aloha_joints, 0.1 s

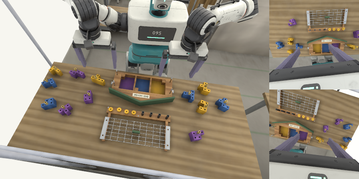R joints -22 139 47 92 -44 99 -145, 401 -274 358, 0 0 -100, 0 -100 0, 128. L joints 140 15 -112 75 138 -98 54, 434 71 361, 0 0 -100, 0 -100 0, 128. Torso joints 327. Base. Camera 826 -118 878, -50 1 -87, -4 100 4
[2.451, 0.255, -1.951, 1.302, 2.407, -1.715, 0.940, 1.00, -0.383, 2.429, 0.815, 1.600, -0.769, 1.736, -2.525, 1.00, 0.327, 0.000, 0.000, 0.000]

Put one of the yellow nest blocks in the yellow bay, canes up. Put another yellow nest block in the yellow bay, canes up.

[2.461, 0.278, -1.959, 1.338, 2.409, -1.703, 0.979, 1.00, -0.366, 2.415, 0.802, 1.610, -0.772, 1.740, -2.498, 1.00, 0.327, 0.000, 0.000, 0.000]
